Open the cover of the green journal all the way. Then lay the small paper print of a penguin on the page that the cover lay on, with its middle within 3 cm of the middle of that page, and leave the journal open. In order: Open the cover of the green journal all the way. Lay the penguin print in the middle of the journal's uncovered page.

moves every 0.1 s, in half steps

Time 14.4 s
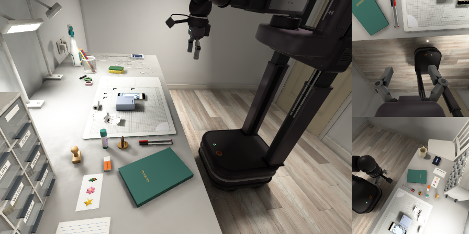C535 R520546417500600500481500598070e540497432

R500500500500500500466
R498500491497508503500
R496500478493518510500
R492498464485532516500
R490494451478544523500
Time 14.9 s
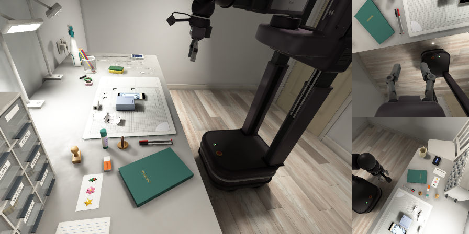C535 R519545411490599493498507600037e542497430

R488490442472550525500
R489484438468552524500
R488480438464552522500
R488474438460552521500
R488470438457550518500
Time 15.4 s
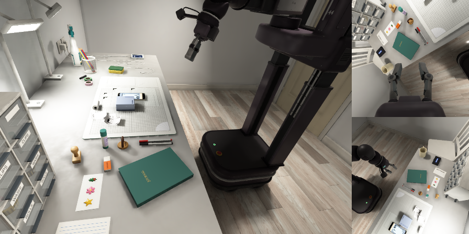C535 R515540394462589474539541582036e552497425

R488466438454548515500
R488464442454544513500
R491466447459536511500
R492470458464528508500
R493476469473520506500
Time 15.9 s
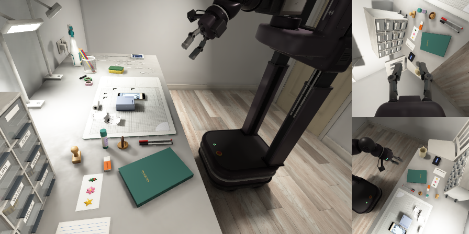C535 R513532380442571460556570544036e558497418

R495486482482512503500
R498494493
hold
hold
hold
R500504500
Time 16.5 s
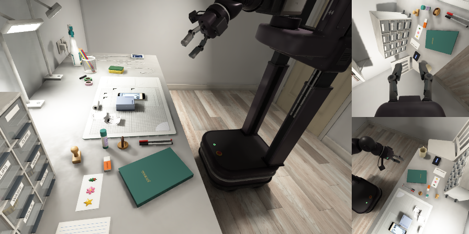C535 R512530379440569459557573539036e559497417

R500510500e502512501
R500518500e502518501
R500526500e500526500
R500534500e500534500
R500540500e500540500
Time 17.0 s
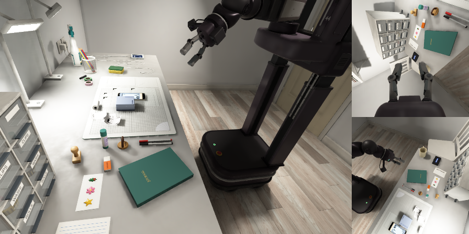C535 R512537379440569459557573539036e559502417

R500546500e500542500
R500552500e499544498
R500558500e495544496
R500556500e497544497
R499554502e498544499
